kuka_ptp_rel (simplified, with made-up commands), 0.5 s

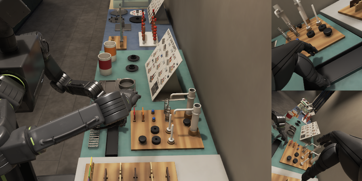R joints 132 75 -118 92 148 -70 -59, 475 -305 410, 11 32 -94, 30 89 34, 81, tips 13 -10 103, 18 89 104, 3 90 105, -11 90 102, -24 88 86. L joints 10 21 -40 120 8 -74 51, 432 26 50, -1 -31 -95, -100 6 -1, 75, tips 13 4 105, 20 -83 105, 5 -83 105, -9 -34 55, -18 -33 50. Torso joints 754. Base. Camera 458 -961 957, 6 81 -58, 100 -8 -1

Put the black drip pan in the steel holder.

L: PTP_REL {A1 -0.01, A2 -4.06, A3 -3.10, A4 -0.43, A5 -3.84, A6 -2.13, A7 1.17}
